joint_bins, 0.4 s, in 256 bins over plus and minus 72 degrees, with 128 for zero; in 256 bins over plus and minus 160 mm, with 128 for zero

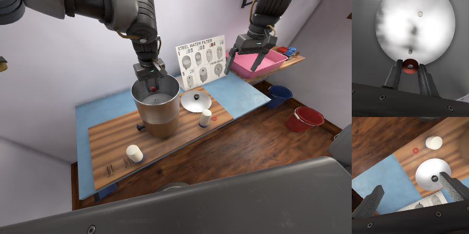R joints 141 37 -134 100 -75 36 143, 508 -356 335, 0 0 -100, 0 100 0, 110. L joints 126 -7 -127 84 -54 35 -162, 559 10 255, 10 3 -99, -28 96 0, 31. Torso joints 720. Base. Camera 122 -14 607, 58 -11 -81, -19 -98 0

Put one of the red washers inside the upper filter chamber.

128 128 128 128 128 128 128 255 122 127 127 129 130 121 130 52 128 128 128 128
